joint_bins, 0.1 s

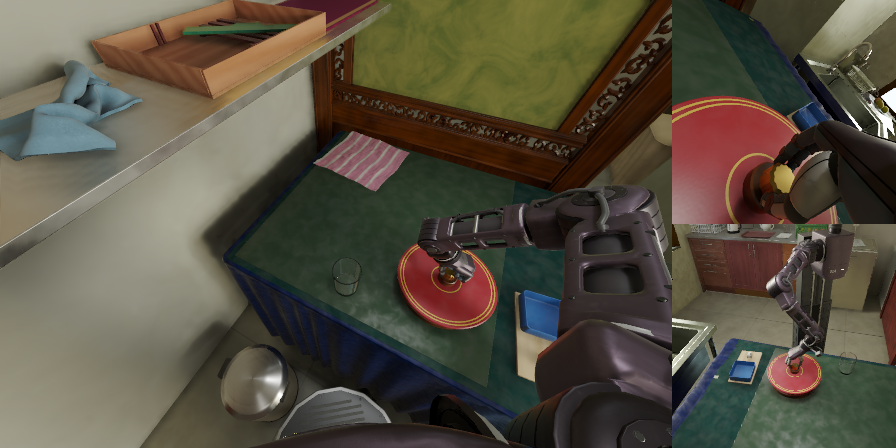R joints 80 51 -129 93 62 -79 160, 404 -370 98, -1 0 -100, -22 -97 0, 26, tips 13 19 104, 20 58 105, 5 58 105, -8 34 53, -17 32 49. Torso joints 822. Base. Camera 127 -14 723, 61 -9 -78, -15 -99 0

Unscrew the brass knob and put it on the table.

126 138 125 139 97 138 106 34 128 128 128 128 128 128 128 128 128 128 128 127 128 128 128 128 128 128 128
